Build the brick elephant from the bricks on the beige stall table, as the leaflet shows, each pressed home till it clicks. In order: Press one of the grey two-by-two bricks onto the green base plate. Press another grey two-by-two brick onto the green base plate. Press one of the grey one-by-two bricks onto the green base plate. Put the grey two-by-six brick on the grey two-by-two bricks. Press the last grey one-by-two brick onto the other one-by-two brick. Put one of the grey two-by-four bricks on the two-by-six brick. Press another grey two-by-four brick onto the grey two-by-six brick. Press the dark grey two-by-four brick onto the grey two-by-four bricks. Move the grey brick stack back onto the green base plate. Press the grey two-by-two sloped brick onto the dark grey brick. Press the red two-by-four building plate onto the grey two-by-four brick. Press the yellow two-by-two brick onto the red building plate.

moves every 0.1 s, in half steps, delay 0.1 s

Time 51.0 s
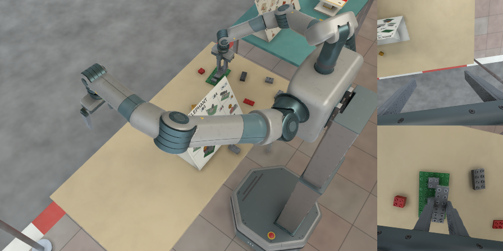C557 R535901607500600499581500442031e613798602 L406775443484598513437500423128e482707378

R495526528
R501520509
hold
hold
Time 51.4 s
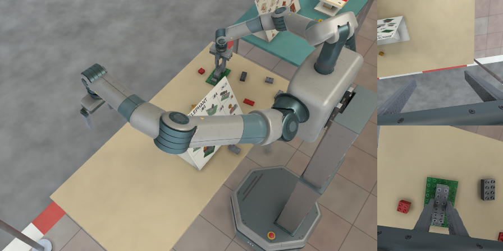C557 R533904612500600501584501446031e609800599 L406775443484598513437500423128e483707378

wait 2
R501504498497500501500
R499508497
R499510497
R501508498498500499500
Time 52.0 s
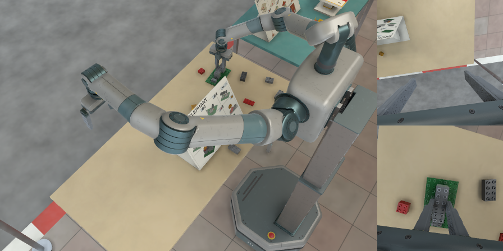C557 R533905613499600500584500446031e609800599 L406775443484598513437500423128e482707378

R503506497
hold
R505500498
R506500502
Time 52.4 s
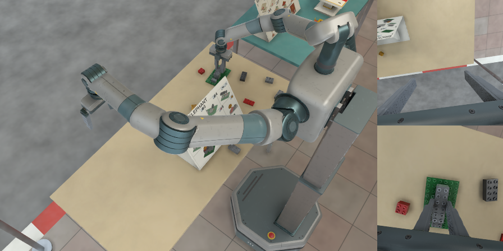C557 R533907612500600500584500446031e608801598 L406775443484598513437500423128e482707378

R501500503
R497500501
R499500497
R500500494
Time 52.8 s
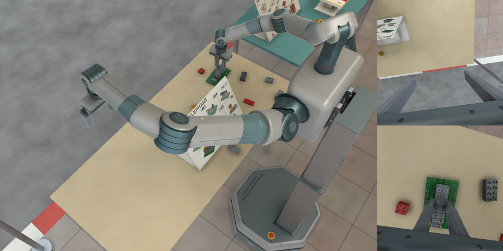C557 R533907613500600499584500446031e608801598 L406775443484598513437500423128e482707378

R503500497
R504504500
R504512502
R506522502
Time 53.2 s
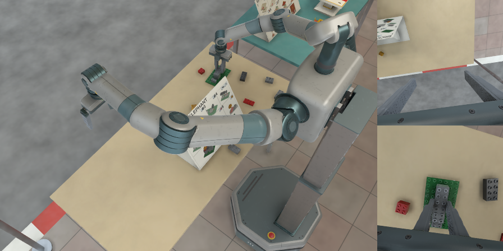C557 R532907612500600500584500446031e608801598 L406775443484598513437500423128e482707378

hold
hold
R504512502
R504502502
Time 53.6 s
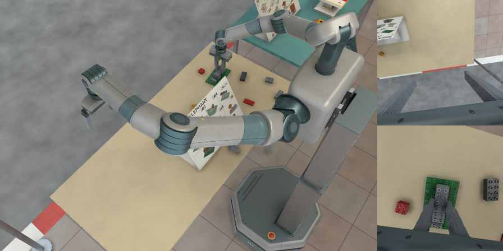C557 R532907612500600499584500446031e607802597 L406775442484598514437500423128e482707378

hold
hold
R506500500
hold
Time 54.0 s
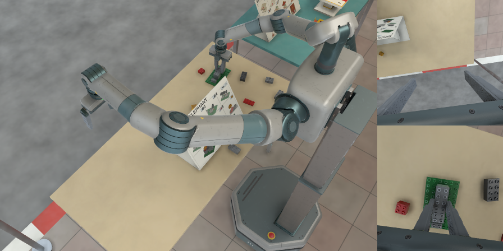C557 R532907612500600499584500446031e608802598 L406775443484598513437500423128e482707378

hold
hold
R504500500500500500515
hold
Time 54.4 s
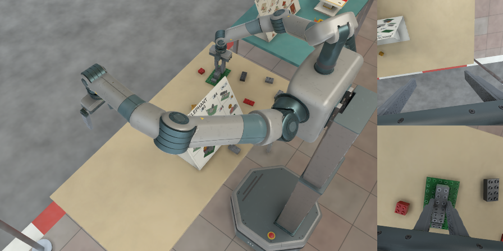C557 R533907612500600499584500446031e608802598 L406775443484598513437500423128e482707378

hold
hold
R502488501
R502472501
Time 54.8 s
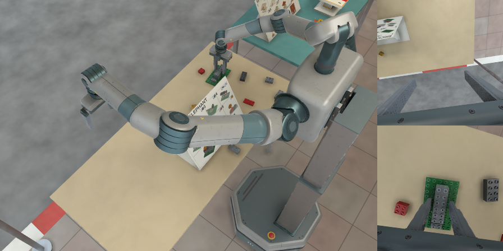C557 R533908612500600499584500446046e608802598 L406775443484598513437500423128e482707378

R510456491500494500500
R525448476500482500500
R550454451500464500508
R578470426500446500500e573470534
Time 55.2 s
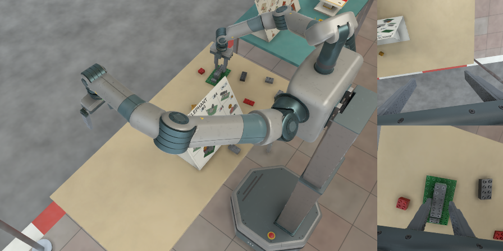C557 R534901610500600499587500450046e611799600 L406775443484598513437500423128e483707378

R598486404500432500500e580476531
R609498391500422500500e580482526
R615504383498418499500e579492519
R617508382498416499500e570496513
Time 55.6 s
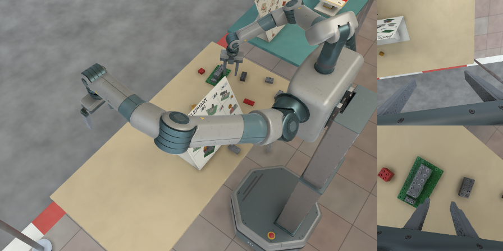C557 R550899595500600501599500487054e624794606 L406775443484598513437500423128e482707378

R613508377498414499500e557498508
R601508373498414499500e537502504
R583508365498414499500e510510497
R561508356498414499500
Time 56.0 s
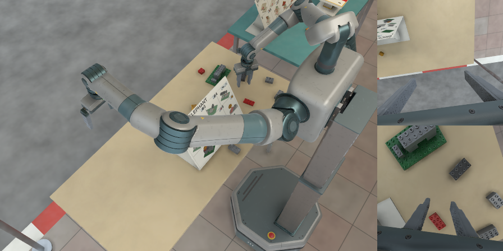C557 R567900575500600500594500535054e635793608 L406775443484598513437500423128e482707378

R539506347498414499500
R519506342498416499500
R507506339500416500500e396538464
R501506338500416500500
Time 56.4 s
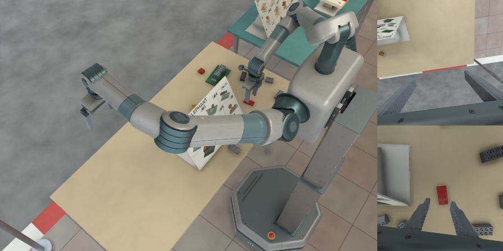C557 R573901550500600500566500575054e630798606 L406775443484598513437500423128e482707378

R501508343500420500500
R501508356498426499500
R503510376498438499500e398536439
R502512399500448500500
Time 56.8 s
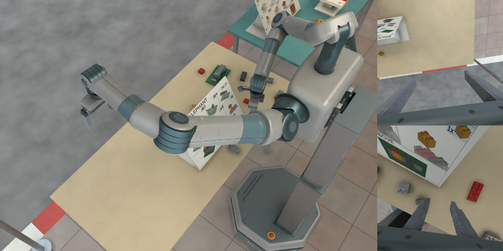C557 R573903525500600500527500596054e611805597 L406775443484598513437500423128e482707378

R502516425500462500500
R503520451500474500500
R502518473
hold
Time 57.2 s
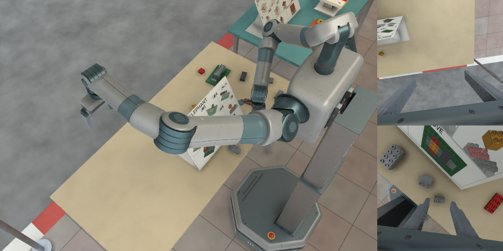C557 R573906513500600500505500600054e599810589 L406775443484598513437500423128e482707378

hold
hold
hold
R501512503
R500526506
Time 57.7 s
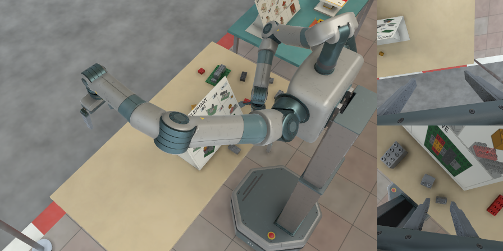C557 R573907512500600500504500600054e598811587 L406775443484598513437500423128e482707378

R500536506
R500534504
R502526501499498502500e502506496
R502518501
